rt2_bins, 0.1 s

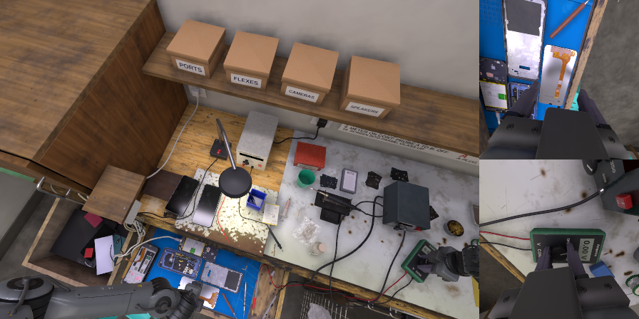R 147 -665 848, -1 0 -100, 74 -67 -1, 31. L 119 169 783, 0 0 -100, -92 38 0, 78. Base. Head -6 66. Camera 219 -6 1749, 41 -4 -91, -10 -99 0

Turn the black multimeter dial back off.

0 128 128 128 128 130 157 254 128 128 127 128 128 128 45 128 128 128 128 128
